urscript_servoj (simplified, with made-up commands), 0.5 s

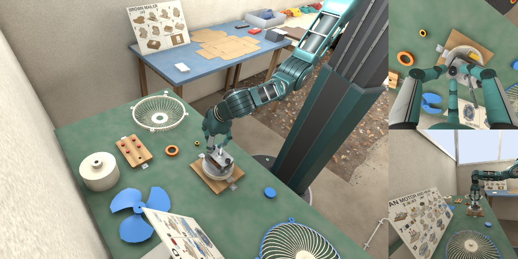R joints -25 28 68 -40 -96 -91, 521 128 897, 1 1 -100, -38 93 0, 29, tips 0 -23 153, 20 11 153, -20 11 153. Torso joints 786. Base. Camera 749 612 1479, -21 -69 -69, -97 25 5
servoj([-0.4353, 0.4867, 1.1908, -0.7001, -1.6742, -1.5958])
rq_move(204)
set_thumb([0.000, -0.023, 0.153])
set_index([0.020, 0.011, 0.153])
set_middle([-0.020, 0.011, 0.153])
set_torso([0.786])
set_base([0.000, 0.000, 0.0000])

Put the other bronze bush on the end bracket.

servoj([-0.3352, 0.4519, 1.2476, -0.6925, -1.5984, -1.7317])
rq_move(177)
set_thumb([0.000, -0.031, 0.153])
set_index([0.027, 0.015, 0.153])
set_middle([-0.027, 0.015, 0.153])
set_base([0.000, 0.000, -0.0003])
